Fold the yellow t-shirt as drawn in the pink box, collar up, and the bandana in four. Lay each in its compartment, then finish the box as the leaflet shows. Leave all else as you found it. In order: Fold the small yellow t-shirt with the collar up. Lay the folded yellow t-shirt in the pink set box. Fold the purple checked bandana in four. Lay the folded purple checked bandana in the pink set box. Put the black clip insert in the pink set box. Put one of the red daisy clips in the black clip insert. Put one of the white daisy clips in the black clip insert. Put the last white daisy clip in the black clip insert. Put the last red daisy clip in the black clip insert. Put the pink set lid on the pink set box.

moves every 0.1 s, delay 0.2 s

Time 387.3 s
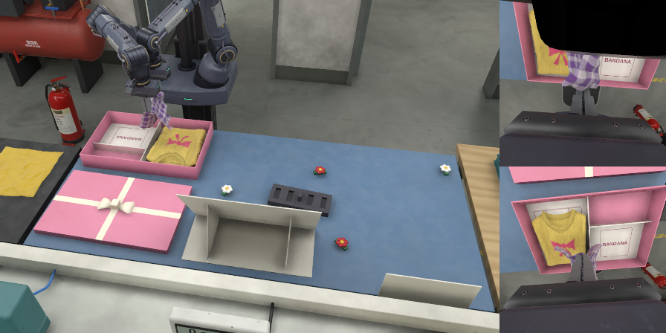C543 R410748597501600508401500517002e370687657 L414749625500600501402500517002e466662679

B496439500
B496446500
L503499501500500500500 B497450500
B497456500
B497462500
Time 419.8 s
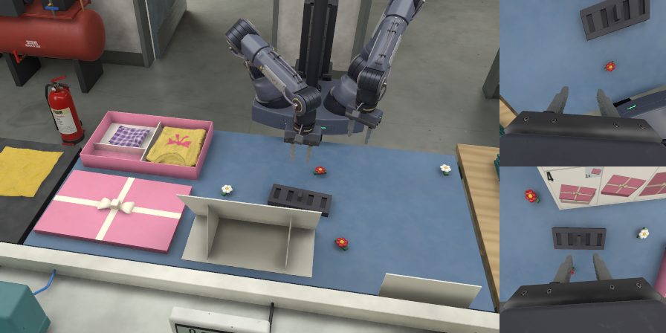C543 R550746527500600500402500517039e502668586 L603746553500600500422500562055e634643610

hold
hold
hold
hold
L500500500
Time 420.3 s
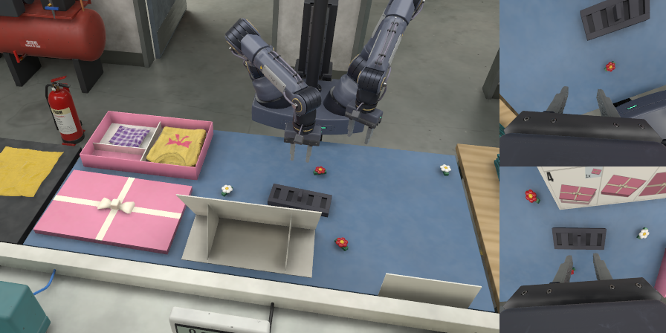C543 R549746527500600500402500517039e503668586 L602746553500600500422500562055e634643610

R500501501 L500501494
R501503502 L501503486499501501503
R501507502500501500500 L501506476498503502500
R502509502500502500500 L501508469498504502505
R502511502 L500510465498504502500
R502512503500501500500 L499512463498504503500
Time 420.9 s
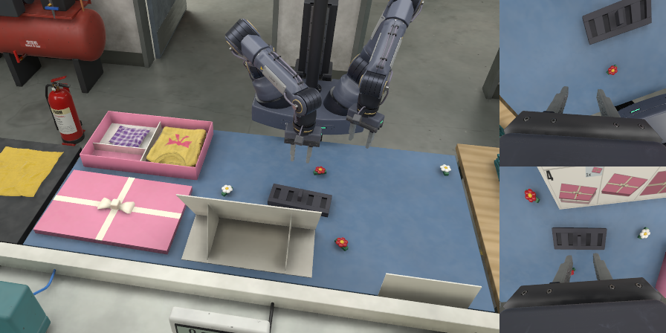C543 R550748527500600500402500518039e503668586 L603748547499600499423500564055e632644606

R502513503500502500500 L498513464498503503500
R502513503 L497513465498503502503
R502514503499502500500 L496514465497504502500
R501515502 L497515467497504502500
R502515503500501500500 L496515468497503502500
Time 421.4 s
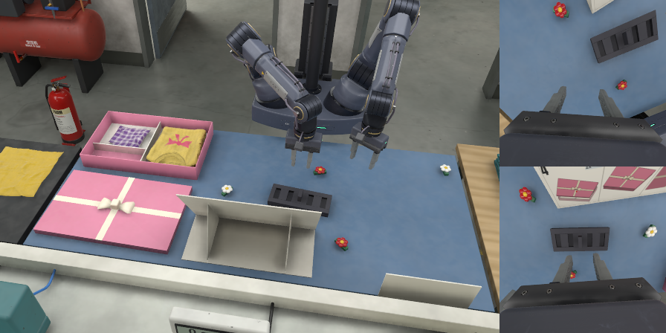C543 R551755528500600501402500521039e503670584 L602754528494600497427498568063e626649591

R502516502500501500500 L495516467497503502500
R502516502500501500500 L495516469497504502500
R502516503500501500500 L495517470498504502503
R502517503500502500500 L495517470498503502500
R502517502 L494517471497503503500
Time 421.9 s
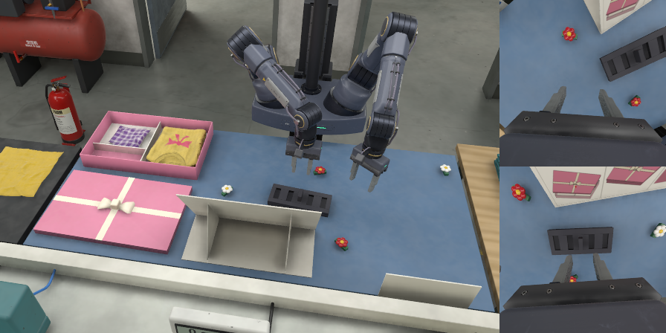C543 R552763528500600500403500523039e504672582 L600763511490599493432499573063e623658577

R502518502 L492518472497504502500
R502519503500501500500 L490520473497504502500
R501520502500502500500 L486521474498503502500
R501521502 L484522476498503502500
R502521502 L483523478497503502500
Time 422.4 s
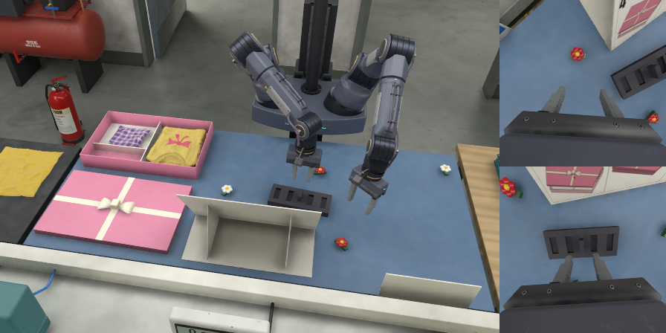C543 R553772529500600500403500525039e506676579 L596773496486599490437499578066e621670564

R502520502499501500500 L483521480497503502500
R501517502 L485517484498502501500
R500512502 L489513489
R500506502 L494506495499501500500
hold
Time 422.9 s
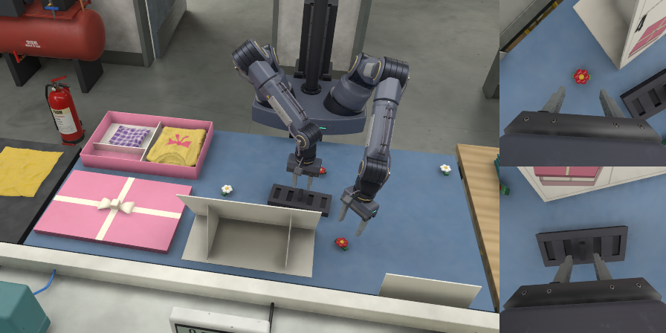C543 R554783529500600500404500527039e508680575 L588784484483598488441499581066e616684555

hold
L500499501
L499500501
R500501500 L499503501
R500504500500500499497 L499506500500500500497
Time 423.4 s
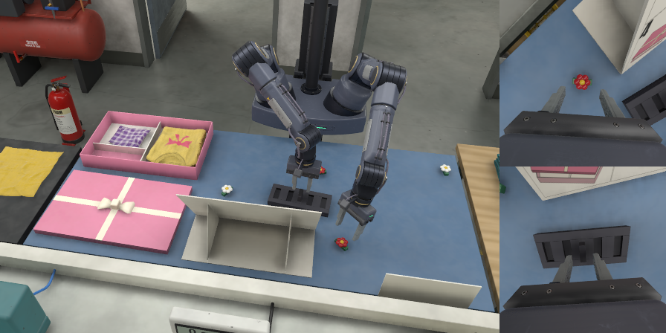C543 R554785530500600500404500527039e508681575 L587786483483598487442500581066e615686554

R500508501 L498510499
R500510501 L497513499
R500511501 L497516499
R500511501500501500495 L497516498499499501500
R500512501 L497516499
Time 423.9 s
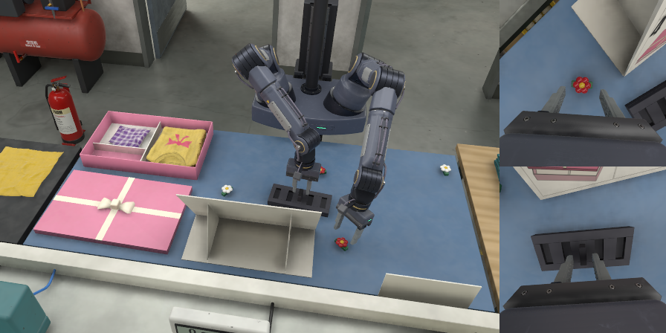C543 R554788530501600500404501527036e508683574 L586791482483598488442500581063e615689553

R500511501 L497514499
R500509501 L498512500
R500506501 L498509500
hold
R500500501
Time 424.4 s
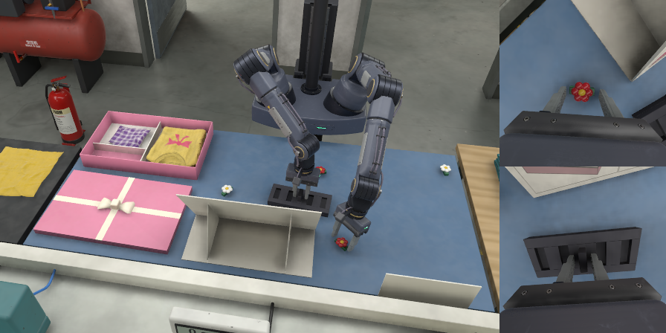C543 R554794529500600500404500528031e509686572 L584799481482597487441500581063e614695550

L500499501
hold
R500499501501500500495 L500499501500500500495
L500499501
R500500501500500500500
hold
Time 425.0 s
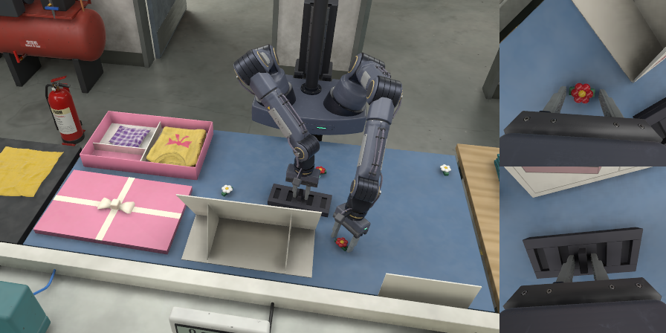C543 R554794529500600501404500528031e509686572 L584799481482597487441500581063e613696550

R499499501500500500495
R499499501 L500499501500500500495
R500499501500500500495
L500499501500500500495
R500499501500500500495
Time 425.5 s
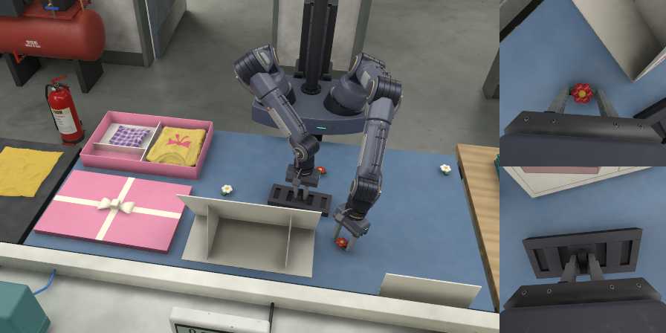C543 R554794529500600501404500528017e509687572 L584799481482597487441500581053e613696550

L500499501500500500495
R500499501499500500496
hold
R500499501500500500496
hold
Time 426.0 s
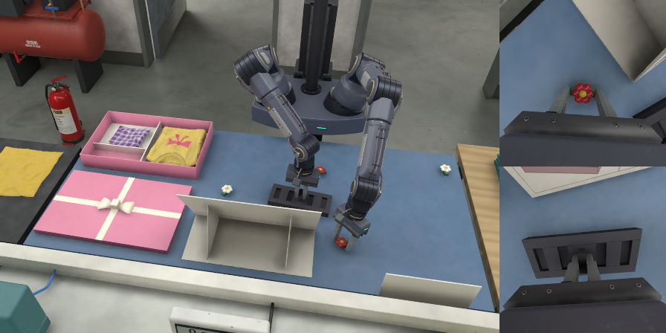C543 R554794529500600500404500528014e509687572 L584799481482597487441500581049e613696550

hold
hold
R500494501 L501493501
R499488501 L503486502
R499481502 L504477503
R499476502499499500500 L505473504500500499500
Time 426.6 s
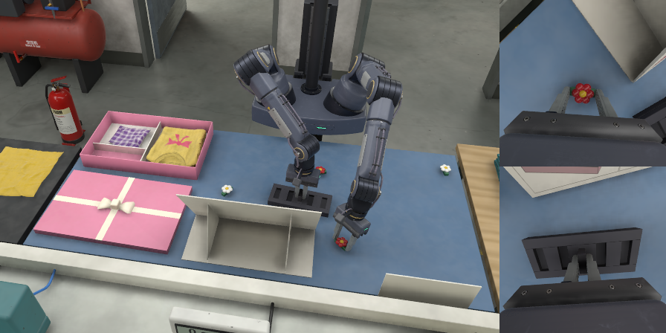C543 R554794529500600501404500528014e509686572 L584799481482597487441500581049e614696550

R498475501 L505471505
R497479501 L504474507
R496483501 L503478508500501500500e500484508
R495486501 L502483510500502500500
R492488502500499500500 L501485512500504499500
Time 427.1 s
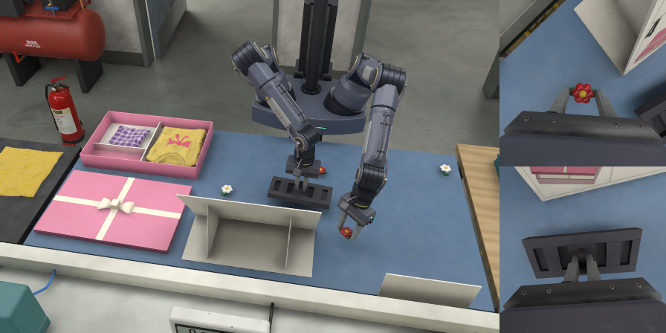C543 R553784530500600500404500527014e507680576 L587786482483598487441500581049e616686554

R490489502 L500485514500505499500
R487490502500499500500 L500486516500507499500
R485490501500499500500 L500487518501508500500
R483491501500498500500 L500488520501510500500
R480491501 L500488522500512499500
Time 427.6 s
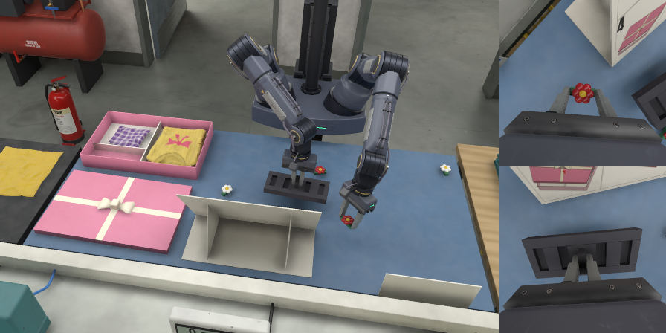C543 R549778530500600500403500526014e503677579 L587779488483598488447501585049e617678559

R477492502500498500500 L499489525500513499500
R476492502500498500500 L498490526500515499500
R474493502500498500500 L498491528501516500500
R472494501500498500500 L497492530501517500500
R470495502500498501500 L497493531501518500500
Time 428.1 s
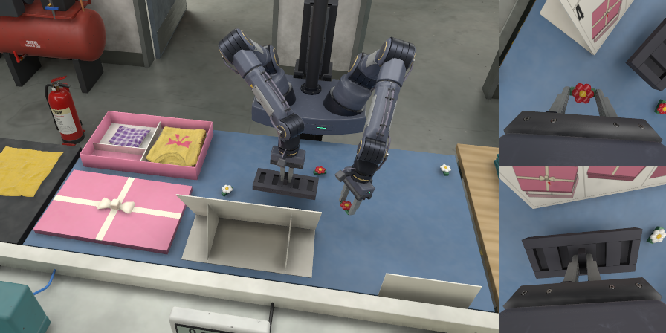C543 R539774530501600500403501523014e496674583 L587773499482598492466501594049e621670564

R468495502500497501500 L496494534500520501500
R467496502500497500500 L496496534500520501500
R468497501500498500500 L496497533500519501500
R474498501500498500500 L495498528500516501500
R481499501 L497499521500512501500
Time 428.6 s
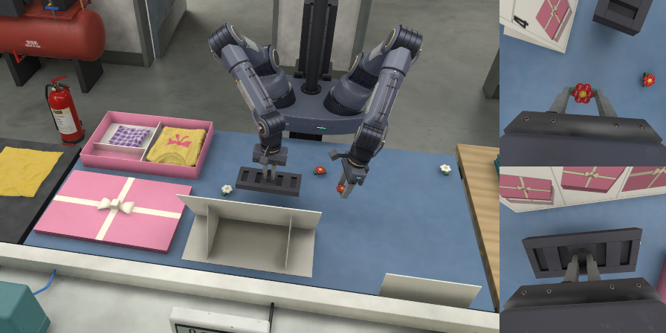C543 R523771531500600500402500518014e488672588 L585770515479598499499501600049e627664570

R490499501 L498499512501507501500
R496499501
L500499501500500500500
hold
hold
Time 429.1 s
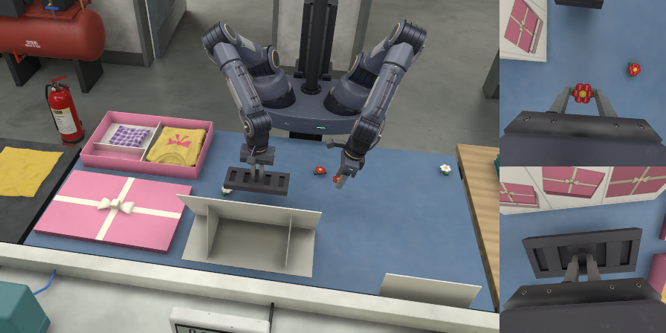C543 R515771531500600500401500517014e484672591 L584770524478598504517500599049e629662573

hold
hold
hold
L501499500
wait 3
B500498500
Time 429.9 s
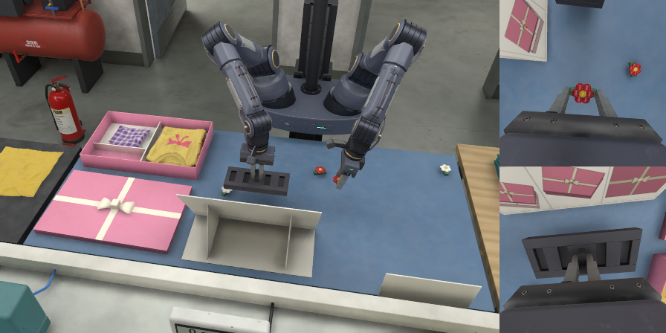C543 R515771531500600500401500517014e484672591 L584770524478598503517500599049e629662573

B499493500
B497486500
B495478500
B494471500
B493463500
B492456500
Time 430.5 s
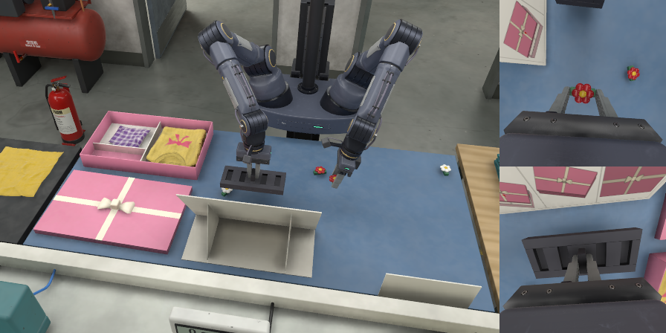C543 R510771532500600500401500517014e479672593 L580770526478598504517500599049e624662575

B491451501
B489446501
B488440500
B487435500
B487432500
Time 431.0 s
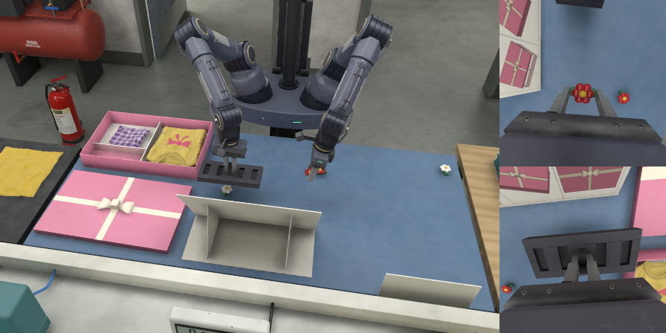C543 R489771540500600500401500517014e457672601 L558770534478598503517500599049e603662583

B486430500
B486426500
B485424501
B485425501
L501500501 B485424500
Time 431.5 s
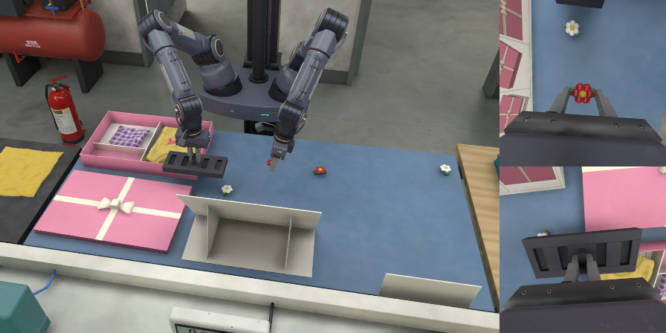C543 R455771553500600500401500517014e424672613 L525770546478598504517500599049e569662596

B486425500
B486429500
B487432501
B487435500
B488439500
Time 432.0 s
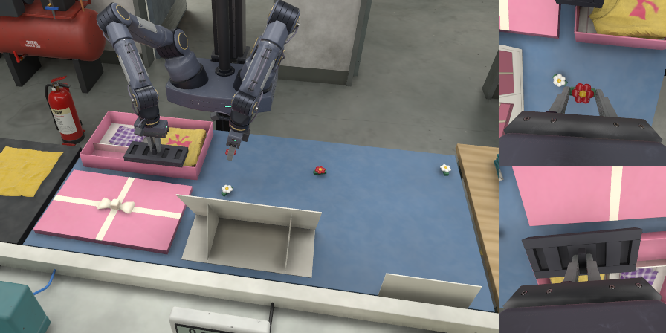C543 R418771567500600500401500516014e387672627 L488770560479598503517500599049e533662610

B489443500
B490448500
B491455500
B492462500
B494468501
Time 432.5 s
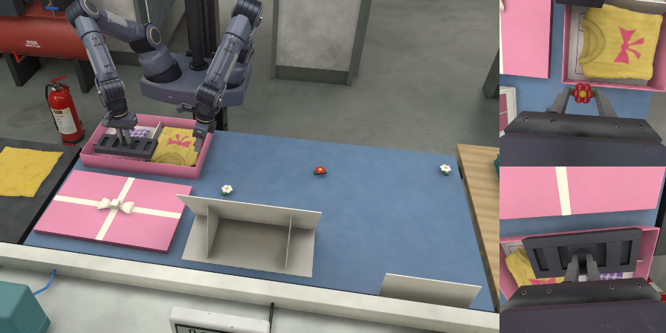C543 R389771578500600500401500516014e358672638 L459770571479598503516500599049e504662621

B495475500
B497483500
B498491500
hold
hold
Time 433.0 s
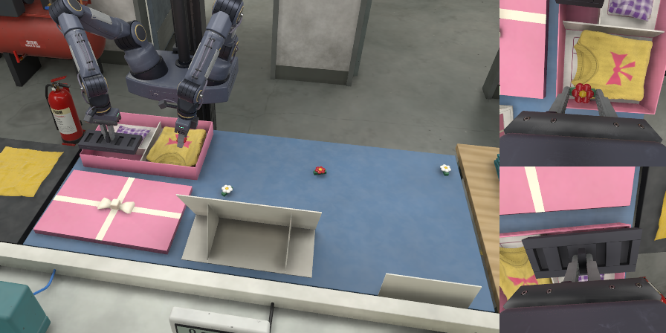C543 R375771584500600500401500516014e344672644 L444770577479598503516500599049e489662626

hold
hold
hold
R500501501
R501503501
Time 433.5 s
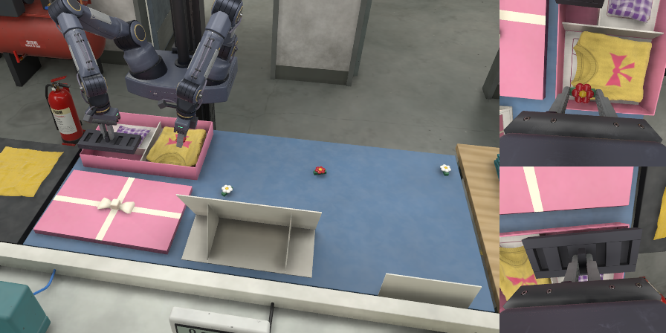C543 R375771584500600500401500516014e343672644 L444770577478598503516500599049e489662626

R502506501
R502508501
R502510501
R501509501
R501507501
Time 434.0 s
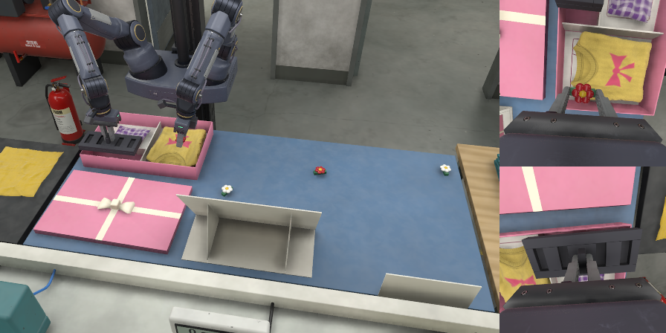C543 R375774584500600500401500516014e343673643 L444770577478598503516500599049e489662626

R501505501
hold
hold
hold
hold
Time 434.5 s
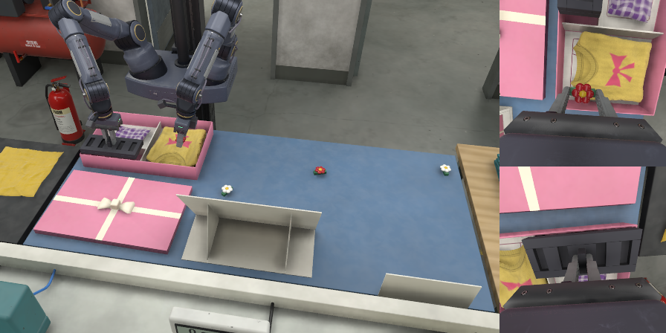C543 R375777584500600500401500516014e344675641 L444770577478598503516500599049e489662626

R501501501
R501502501
R500503502
R500503502
R500503501
R500503501
R500502501
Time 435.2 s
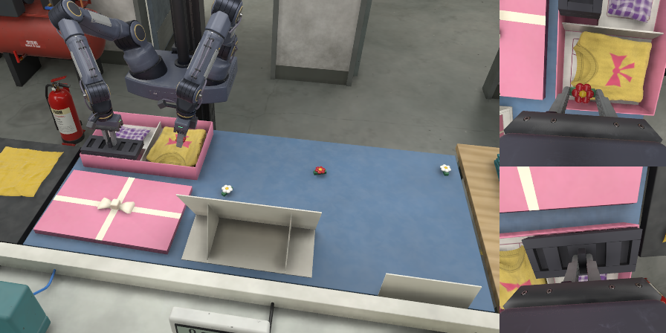C543 R376779584500600500401500516014e344676641 L444770577478598503516500599049e489662626

R500502501
R500503501
R500503501
R500503501
R500503501
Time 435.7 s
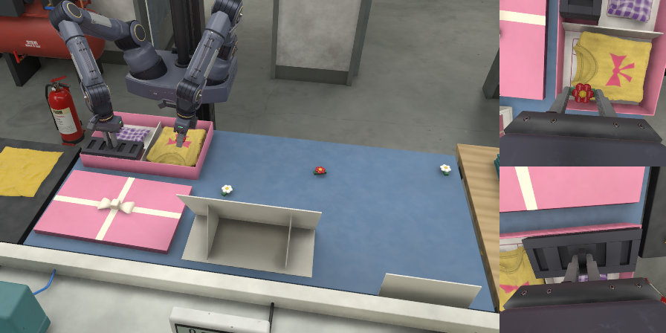C543 R376781584500600500401500516014e344677640 L444770577478598503516500599049e489662626

R500503501
R500502501
R500502501
R500503501
R500503501
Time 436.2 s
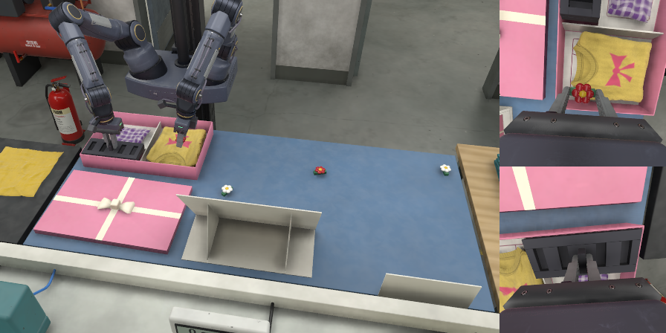C543 R376782584500600500401500516014e344677639 L444770577478598503516500599049e489662626

R501503501
R501502501
R501503501
R500503501
R500503501
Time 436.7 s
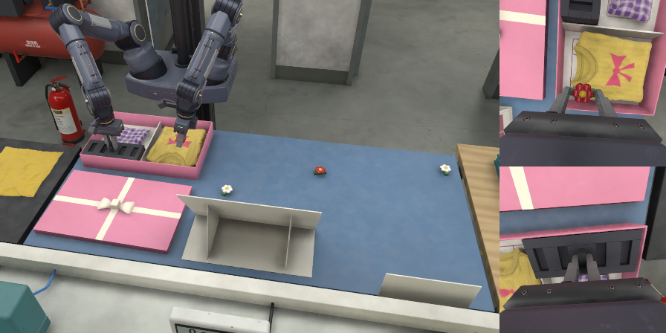C543 R376784584500600500401500516014e344678638 L444770577478598503516500599049e489662626

R500502501
R500502501
R500503501
R500503501
R500503501
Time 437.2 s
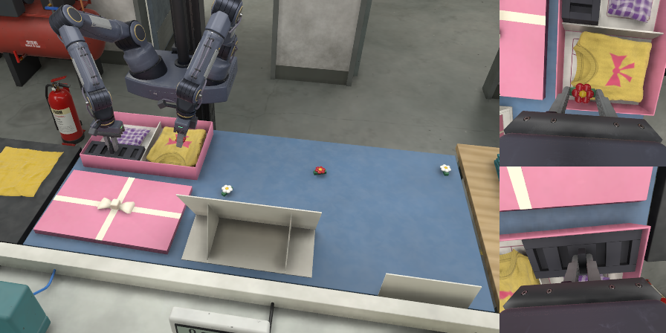C543 R376786584500600500401500516014e344679638 L444770577478598503516500599049e489662626

R500502501
R500503501
R500503501
R500503500
R500502500
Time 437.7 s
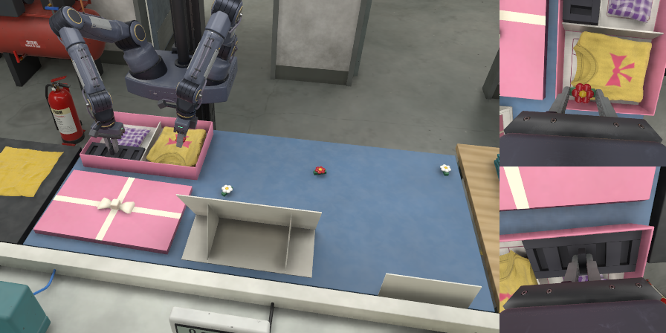C543 R376788584500600500401500516014e344680637 L444770577478598503516500599049e489662626

R501502501
R501503501
R500503501
R500503501
R500503501
